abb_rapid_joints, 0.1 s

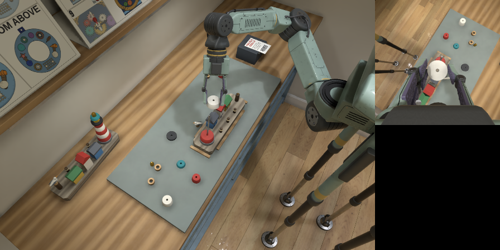R joints 49 107 -66 108 137 -89 -51, 584 163 250, -24 41 -88, 86 50 0, 46. Torso joints 614. Base. Camera 320 730 977, 32 -48 -82, -84 -54 -1
MoveAbsJ [49.1,106.7,-66.0,107.7,137.2,-89.0,-51.3], vmax, fine, tool0;
g_MoveTo 45.8;
Set_torso [614.2];
Set_base [0.0,0.0,0.0];

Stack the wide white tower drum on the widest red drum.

MoveAbsJ [44.3,106.3,-65.3,107.5,135.7,-87.6,-46.6], vmax, fine, tool0;
g_MoveTo 35.9;
Set_torso [613.4];
Set_base [-0.1,0.0,0.0];
